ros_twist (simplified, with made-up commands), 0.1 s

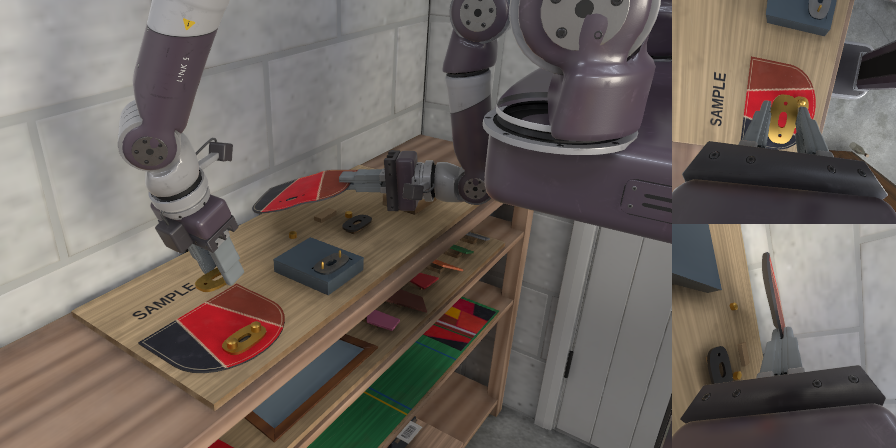R 469 -93 121, 94 32 -10, 10 2 99, 3. L 457 241 117, -2 -35 -94, -100 6 0, 36. Base. Camera -61 722 539, 50 -73 -46, -83 -56 -1

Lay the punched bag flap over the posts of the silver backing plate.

right_twist: {linear: {x: 0.005, y: 0.048, z: -0.007}, angular: {x: 0.03, y: -0.04, z: 0.71}}
right_gripper: {position: 0.000}
left_twist: {linear: {x: 0.000, y: 0.000, z: 0.000}, angular: {x: 0.00, y: 0.00, z: 0.00}}
left_gripper: {position: 0.026}
cmd_vel: {linear: {x: 0.000, y: 0.000}, angular: {z: 0.00}}
